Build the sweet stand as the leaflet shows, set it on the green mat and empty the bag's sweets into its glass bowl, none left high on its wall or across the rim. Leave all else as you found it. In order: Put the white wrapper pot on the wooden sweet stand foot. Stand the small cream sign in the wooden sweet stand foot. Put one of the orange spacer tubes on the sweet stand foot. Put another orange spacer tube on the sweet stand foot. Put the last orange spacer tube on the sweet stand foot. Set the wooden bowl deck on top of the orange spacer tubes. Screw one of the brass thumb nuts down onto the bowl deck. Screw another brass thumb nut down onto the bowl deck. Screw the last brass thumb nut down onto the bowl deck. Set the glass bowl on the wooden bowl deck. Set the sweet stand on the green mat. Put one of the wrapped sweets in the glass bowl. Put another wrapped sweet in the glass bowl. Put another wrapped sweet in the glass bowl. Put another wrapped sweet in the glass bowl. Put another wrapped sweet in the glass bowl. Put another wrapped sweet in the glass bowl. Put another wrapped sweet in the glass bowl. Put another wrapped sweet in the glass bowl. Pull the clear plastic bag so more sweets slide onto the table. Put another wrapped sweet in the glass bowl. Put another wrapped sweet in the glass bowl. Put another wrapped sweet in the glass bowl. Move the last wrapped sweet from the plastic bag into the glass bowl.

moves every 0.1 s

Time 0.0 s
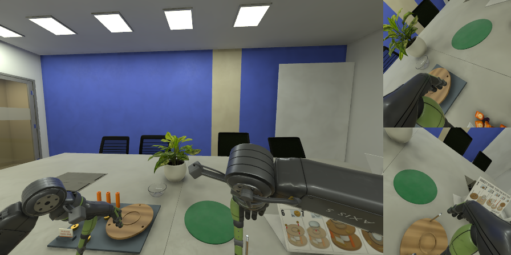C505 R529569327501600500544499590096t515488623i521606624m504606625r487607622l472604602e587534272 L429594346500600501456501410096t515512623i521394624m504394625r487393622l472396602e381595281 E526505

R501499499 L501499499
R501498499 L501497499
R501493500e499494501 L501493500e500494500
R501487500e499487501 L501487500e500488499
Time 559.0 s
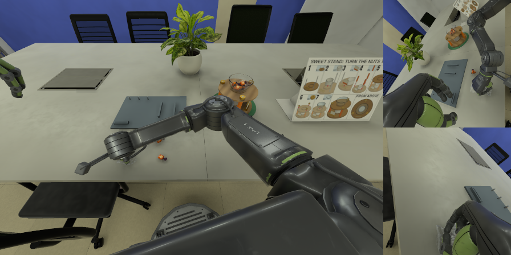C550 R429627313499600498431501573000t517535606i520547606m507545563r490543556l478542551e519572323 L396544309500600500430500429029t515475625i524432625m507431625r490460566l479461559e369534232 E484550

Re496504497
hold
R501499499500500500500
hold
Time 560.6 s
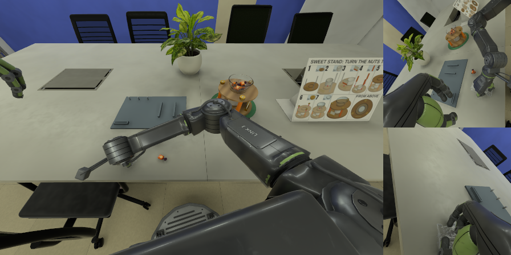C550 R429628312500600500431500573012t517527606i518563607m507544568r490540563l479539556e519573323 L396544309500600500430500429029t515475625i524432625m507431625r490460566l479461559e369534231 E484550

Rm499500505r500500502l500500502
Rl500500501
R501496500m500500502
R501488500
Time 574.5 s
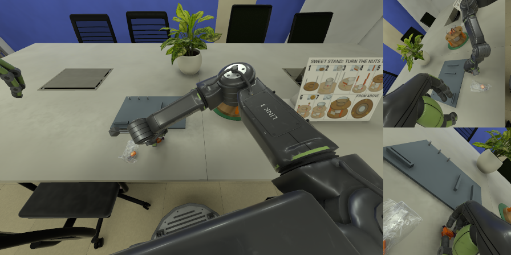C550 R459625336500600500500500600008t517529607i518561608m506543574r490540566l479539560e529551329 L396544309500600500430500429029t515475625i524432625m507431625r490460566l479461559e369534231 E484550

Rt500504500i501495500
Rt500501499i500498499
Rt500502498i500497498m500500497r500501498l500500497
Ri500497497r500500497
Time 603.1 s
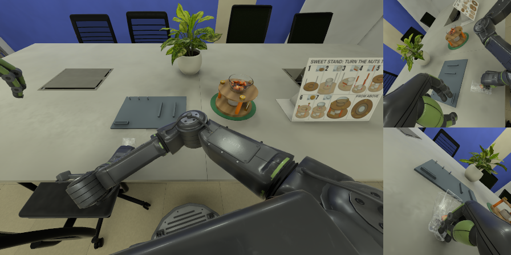C550 R437625310502597524508476597000t516558620i524548624m505540620r490542557l478541551e501575311 L396544309500600500430500429029t515475625i524432625m507431625r490460566l479461559e369534232 E484550

R502495499t500484503i500508502m501514504l501498505e498495500
R501496499501498500500t499479505i501508502m501515505l501499507
R499497499501494499500m501516506r500500502
R496498499500490499500r500500502e503503502
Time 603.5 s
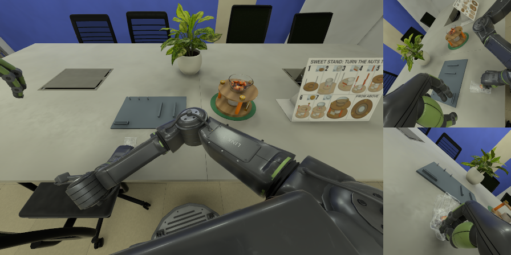C550 R437624310501597525502475597000t515556618i524549623m505542618r490541563l479539559e501573312 L396544309500600500430500429029t515475625i524432625m507431625r490460566l479461559e369534232 E484550

R495498499498489500500m501515507r500500502e508508504
R496499499498490501500r500500502
R498499500499494501500r500500502
hold
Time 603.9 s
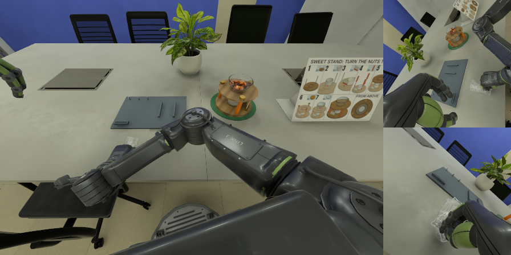C550 R435624310498597523491477597000t515556618i523549623m505542618r490541565l479539559e504575313 L396544309500600500430500429029t515475625i524432625m507431625r490460566l479461559e369534232 E484550

hold
hold
hold
R501499499t500478506i501510502m501518507
Rt500475506i501513502m501520507
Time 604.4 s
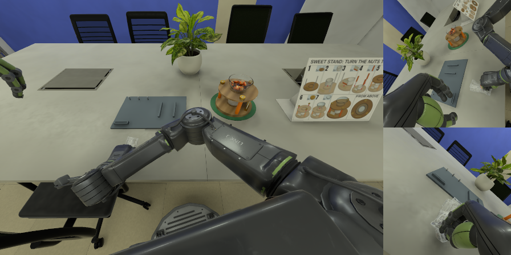C550 R435624310498597523491477597000t515556618i523549623m505542618r490541565l479539559e504575313 L396544309500600500430500429029t515475625i524432625m507431625r490460566l479461559e369534232 E484550

R501499498m501520508
Rm501519508
R501499498m501519509
R501499498t500476508
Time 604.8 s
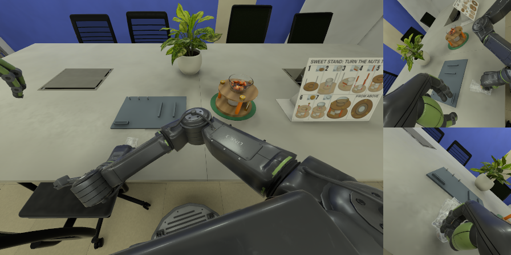C550 R435624310498597523491477597000t515555616i523550621m505543616r490541565l479539559e504575313 L396544309500600500430500429029t515475625i524432625m507431625r490460566l479461559e369534232 E484550

R501499498
R502499498
hold
hold
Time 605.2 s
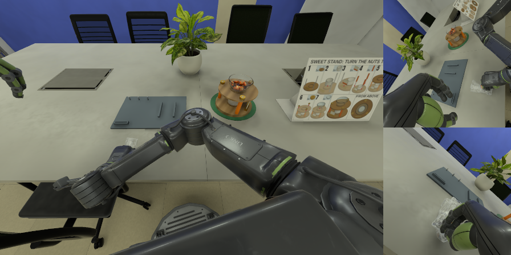C550 R435624309498597523491477597000t515555616i523550621m505543616r490541565l479539559e503575313 L396544309500600500430500429029t515475625i524432625m507431625r490460566l479461559e369534232 E484550

hold
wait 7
R501495499t500469508i502517504m501525510
R501491499t500459508i501527504m501530509
R500487499i502524504
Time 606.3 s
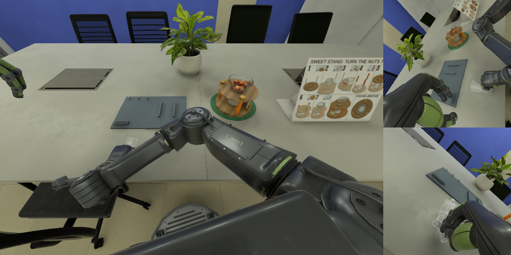C550 R435622309498597523491477597000t515554616i523553622m505545615r490541565l479539559e503574313 L396544309500600500430500429029t515475625i524432625m507431625r490460566l479461559e369534232 E484550

R501486500i502523504m501529510
R501486500i499510500m501514502
R501487500i499506500m500508501
R501490499
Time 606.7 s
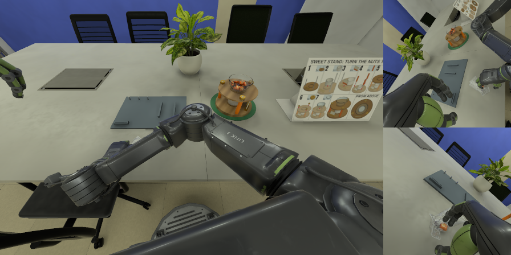C550 R435617309498597523491477597048t515515624i524578625m506578625r490541565l479539559e503571314 L396544309500600500430500429029t515475625i524432625m507431625r490460566l479461559e369534232 E484550

R501494499
R501496499
hold
R501498500
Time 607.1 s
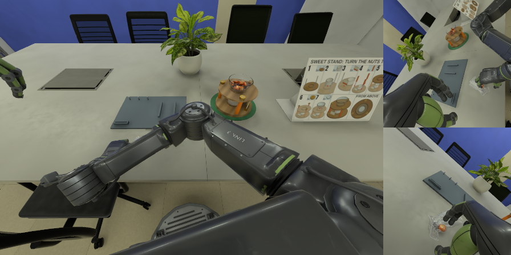C550 R435615309498597523491477597050t515514624i524579625m506579626r490541565l479539559e503570314 L396544309500600500430500429029t515475625i524432625m507431625r490460566l479461559e369534232 E484550

R501498500
hold
hold
R500500505499506500500t500506500i500495500m500495500
R498500510499511500500
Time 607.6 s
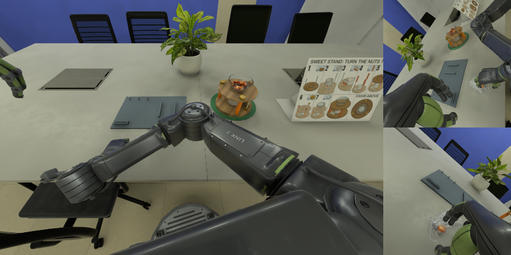C550 R435615311499598522497478598046t515517624i524577625m506577626r490541565l479539559e502570314 L396544309500600500430500429029t515475625i524432625m507431625r490460566l479461559e369534232 E484550

R499500508499512500500t500506500i500495500m500495500
R500500503499510500500t500504500i500495500m500495500e491494494
R501500499t500504500i500495500m500495500
R502500499501502500500t500504500i500495500m500495500
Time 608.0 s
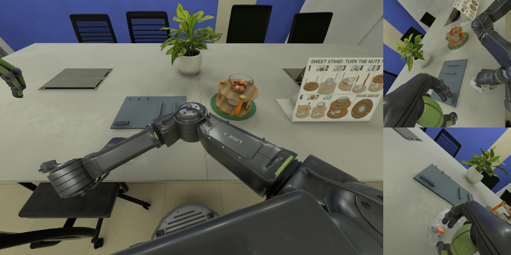C550 R434616312502598521508479597034t515522624i524571625m506571626r490541565l479539559e500569312 L396544309500600500430500429029t515475625i524432625m507431625r490460566l479461559e369534232 E484550

Rt500504500i500495500m500494500
R501500500500500500500t500504500i500495500m500495500
Rt500504500i500495500m500494500
R501500499t500505500i500495500m500494500
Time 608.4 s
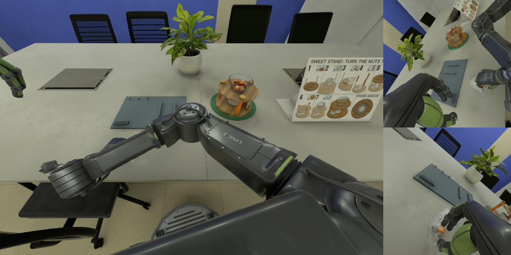C550 R434616312502598521508479597023t515527625i524565625m506564626r490541565l479539559e500569312 L396544309500600500430500429029t515475625i524432625m507431625r490460566l479461559e369534232 E484550

R501501499t500505500i500495500m500494500
R501501499t500505500i500495500m500494500
R501502500t500505500i500495500m500495500
R501502500t500505500i500495500
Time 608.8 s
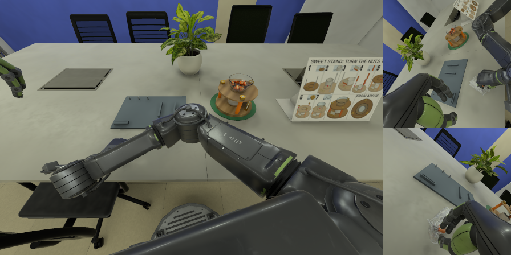C550 R434617312502598521508479597010t516533625i524559626m506557626r490541565l479539559e500569311 L396544309500600500430500429029t515475625i524432625m507431625r490460566l479461559e369534232 E484550

R501503500t499505500
R501503499t500502499m500498499
R501503499t500509497i499495498m500495498r500500499l500500499
R501503499t500502500i500499500m501500500r500499501l500499500
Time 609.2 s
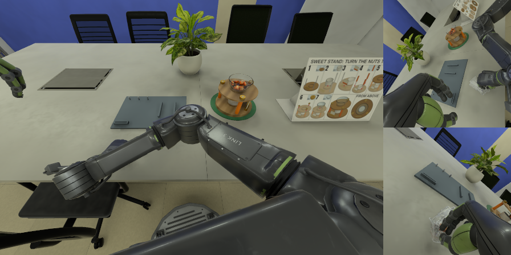C550 R434619312502598521508479597000t515539623i523554625m506554624r490541565l479539559e499570311 L396544309500600500430500429029t515475625i524432625m507431625r490460566l479461559e369534232 E484550

Rm500501500
Rl500500501
Ri500501500
hold
R501500500
R501502500
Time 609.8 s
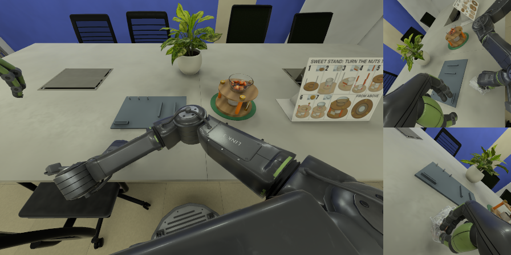C550 R434620312502598521508479597003t515538624i524556625m506556625r490540566l479539560e499570311 L396544309500600500430500429029t515475625i524432625m507431625r490460566l479461559e369534232 E484550

R502504499
R502504499
R501504500
R501505500
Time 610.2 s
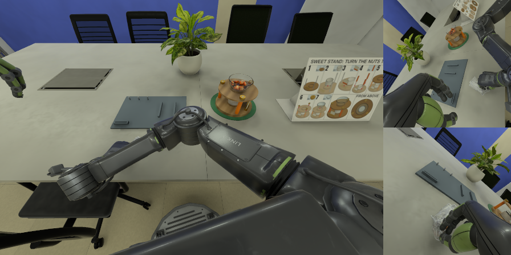C550 R434622312502598521508479597003t515538624i524556625m506556625r490540566l479539560e500571311 L396544309500600500430500429029t515475625i524432625m507431625r490460566l479461559e369534232 E484550

R501505499
R501504499
R501504499
R501503499
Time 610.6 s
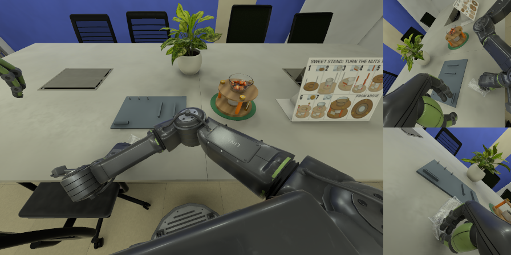C550 R434624312502598521508479597003t515538624i524556625m506555625r490540566l479539560e500572311 L396544309500600500430500429029t515475625i524432625m507431625r490460566l479461559e369534232 E484550

R501503499
R501504500t500499500
R501499500
Rt501497501
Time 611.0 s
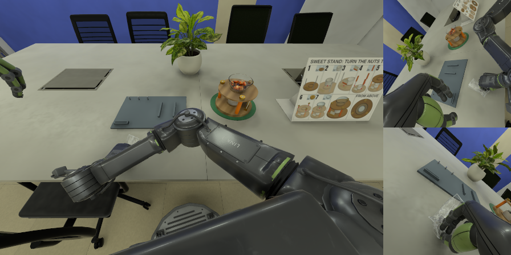C550 R434624312502598521508479597001t514540624i524556625m506555625r490540566l479539560e499572311 L396544309500600500430500429029t515475625i524432625m507431625r490460566l479461559e369534232 E484550

hold
Rt500499500
hold
Rt500499500
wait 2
R502500501t500499501
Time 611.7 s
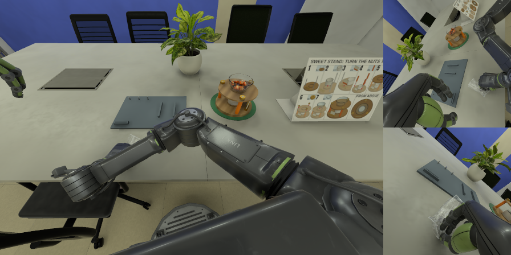C550 R434624312502598521508479597003t515538624i524556625m506555625r490540566l479539560e499572311 L396544309500600500430500429029t515475625i524432625m507431625r490460566l479461559e369534232 E484550

R502501501
R501502501
R501503501
hold
hold
